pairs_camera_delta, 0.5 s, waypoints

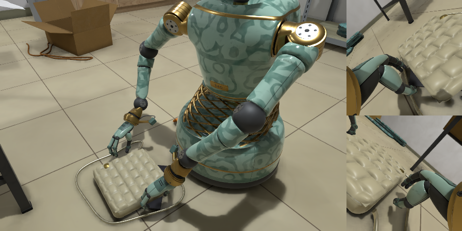R -199 140 989, -7 96 28, -70 16 -70, 39, tips 13 14 104, 17 64 105, 3 68 105. L -55 262 813, -5 68 73, 87 -34 37, 55, tips 13 -6 104, 18 -73 105, 3 -73 105. Camera 728, 0 -82 -57

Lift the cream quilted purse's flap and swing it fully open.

R: position x=+8 y=-2 z=-1 rotation rx=-4.6 ry=+16.0 rz=-12.9 grip=+1 thumb thumb_x=+0 thumb_y=+0 thumb_z=+0 index index_x=+0 index_y=+0 index_z=+0 middle middle_x=+0 middle_y=+0 middle_z=+0 | L: position x=+5 y=-5 z=+6 rotation rx=+0.0 ry=-2.9 rz=-1.8 grip=+1 thumb thumb_x=+0 thumb_y=+0 thumb_z=+0 index index_x=+0 index_y=+0 index_z=+0 middle middle_x=+0 middle_y=+0 middle_z=+0
